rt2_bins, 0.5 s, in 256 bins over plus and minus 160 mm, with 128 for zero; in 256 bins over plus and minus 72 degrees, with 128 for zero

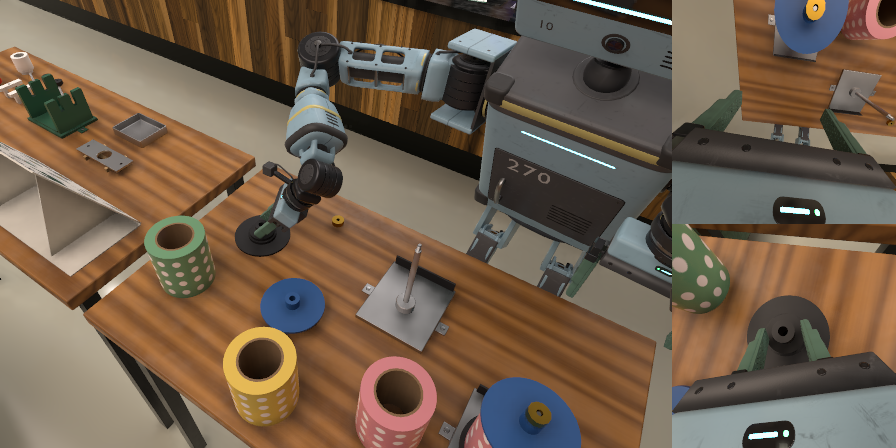R 476 -492 40, 32 -56 -76, -87 -50 0, 46. L 467 174 317, 0 0 -100, 0 -100 0, 110. Base. Camera 948 73 793, -56 -42 -72, -62 78 3

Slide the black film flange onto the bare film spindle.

0 129 127 127 128 127 128 196 128 128 128 128 128 128 0 128 128 128
